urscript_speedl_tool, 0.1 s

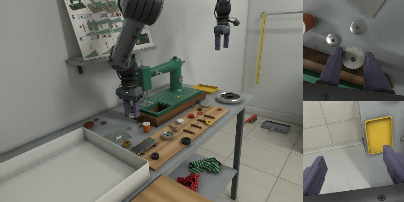R 403 194 1292, 0 100 0, -68 0 -73, 94. L -113 392 864, 0 100 0, -85 0 52, 37. Base. Camera 449, -3 36 93, 100 7 0

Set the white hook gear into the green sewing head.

speedl(in_tool([0.000, 0.000, 0.000, 0.00, 0.00, 0.00]), a=5) # right
rq_move(0) # right
speedl(in_tool([-0.026, -0.054, -0.055, -0.01, 0.00, -0.68]), a=5) # left
rq_move(170) # left
set_base([0.000, 0.000, 0.00])
